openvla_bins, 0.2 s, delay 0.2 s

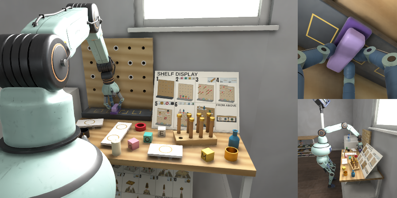R -197 42 1211, 11 87 48, -98 3 18, 25, tips 0 -27 147, 13 11 143, -12 11 143. Base. Camera 502, -2 -94 -33

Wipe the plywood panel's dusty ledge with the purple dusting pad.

92 127 134 128 128 128 17 128 128 128 128 127 128 128 128 128 128 128 128
